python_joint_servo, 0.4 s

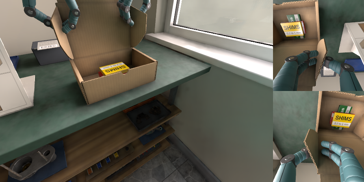R joints 75 55 -45 86 71 -88 -64, 602 -239 973, 29 7 -95, -25 97 0, 15, tips 0 -17 143, 12 15 144, -12 15 144. L joints 110 27 -89 71 90 -73 -24, 581 -23 972, 28 0 -96, 3 100 1, 2, tips 0 10 140, 12 -8 141, -12 -10 142. Torso joints 471. Base. Head -27 38. Camera 185 -39 1034, 70 -36 -62, -45 -89 0
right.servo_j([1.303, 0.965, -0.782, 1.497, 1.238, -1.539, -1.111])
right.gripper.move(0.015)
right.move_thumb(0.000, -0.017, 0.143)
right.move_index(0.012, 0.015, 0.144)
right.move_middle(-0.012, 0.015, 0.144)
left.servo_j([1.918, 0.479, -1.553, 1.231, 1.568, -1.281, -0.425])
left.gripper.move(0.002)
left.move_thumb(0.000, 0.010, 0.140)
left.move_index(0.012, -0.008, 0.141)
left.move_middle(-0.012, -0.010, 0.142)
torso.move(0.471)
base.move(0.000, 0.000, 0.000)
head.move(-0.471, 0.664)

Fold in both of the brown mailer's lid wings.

right.servo_j([1.323, 0.955, -0.798, 1.535, 1.215, -1.609, -0.891])
right.gripper.move(0.000)
right.move_thumb(0.000, 0.000, 0.136)
right.move_index(0.012, 0.005, 0.141)
right.move_middle(-0.012, 0.003, 0.140)
left.servo_j([1.953, 0.441, -1.576, 1.203, 1.615, -1.331, -0.256])
left.gripper.move(0.000)
left.move_thumb(0.000, -0.003, 0.136)
left.move_index(0.012, 0.000, 0.140)
left.move_middle(-0.012, -0.001, 0.140)
torso.move(0.470)
